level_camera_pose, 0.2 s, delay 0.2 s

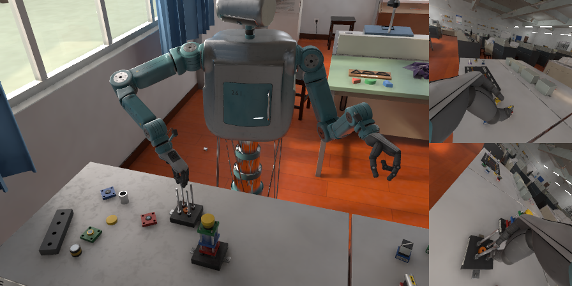R -155 821 984, -1 100 0, 69 1 -73, 6, tips 15 32 124, 15 62 126, 7 43 74. L 492 672 815, -32 62 -72, -91 0 41, 11, tips 15 -28 124, 15 -66 125, 6 -44 74. Base. Camera 1770, -2 55 84, 100 4 0
R461705496499600500569501427006t500500500i500500500m500500500 L623668454468562428409500541011t500500500i500500500m500500500 B500500500

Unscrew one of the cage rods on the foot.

R461705496500600500505500400006 L623668454468562428409500541012
